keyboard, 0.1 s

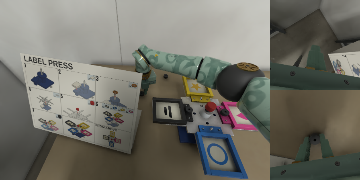R 34 472 392, 1 100 1, 96 -1 26, 24. L -503 306 168, -28 90 32, 75 -1 67, 0. Base. Head 4 49. Camera 494, 0 76 65, 100 0 0

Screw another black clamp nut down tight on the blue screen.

R> r5 x24
